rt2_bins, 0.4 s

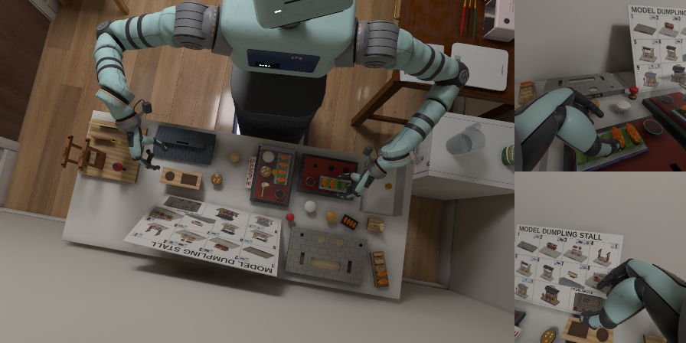R 389 -311 246, 17 64 -75, 97 -26 0, 26, tips 13 12 104, 12 66 105, 5 36 62. L 391 238 70, 0 -71 -70, -100 0 -1, 26, tips 13 -13 104, 13 -66 105, 5 -37 62. Base. Camera 528 -23 1184, -14 -1 -99, -11 99 0

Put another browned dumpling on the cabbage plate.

0 128 128 128 128 128 128 172 128 128 128 128 128 128 128 128 128 159 153 136 130 130 181 174 128 128 128 128 128 128 128 128 128 128 128 128
